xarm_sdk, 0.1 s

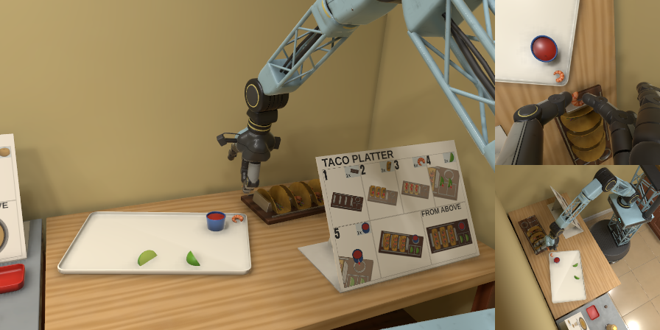R 859 197 975, 30 7 -95, 95 -11 29, 17, tips 0 -22 176, 30 109 169, 0 19 178, -30 104 171. Camera -207 509 1461, 89 -26 -37, -27 -96 4
arm.set_servo_cartesian([858.9, 196.5, 975.2, 162.9, -5.5, 85.2])
arm.set_gripper_position(95)
arm.move_thumb(0.0, -21.7, 175.6)
arm.move_index(30.3, 109.1, 168.9)
arm.move_middle(0.0, 18.6, 177.6)
arm.move_ring(-30.3, 104.4, 171.3)

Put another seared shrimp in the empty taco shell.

arm.set_servo_cartesian([889.6, 154.9, 972.9, 171.5, -1.7, 87.4])
arm.set_gripper_position(9)
arm.move_thumb(0.0, -17.4, 173.9)
arm.move_index(30.3, 100.6, 173.6)
arm.move_middle(0.0, 10.1, 174.6)
arm.move_ring(-30.3, 96.8, 175.3)
